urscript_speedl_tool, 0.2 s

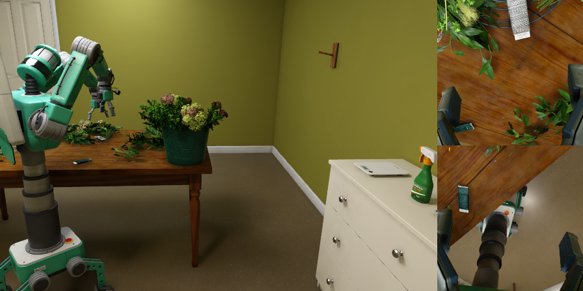R -614 401 1807, 0 100 0, 69 0 -73, 116. L -824 531 2239, 0 100 0, 69 0 73, 116. Base. Camera 1474, 1 30 95, 100 -3 0

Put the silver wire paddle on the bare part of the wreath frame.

halt
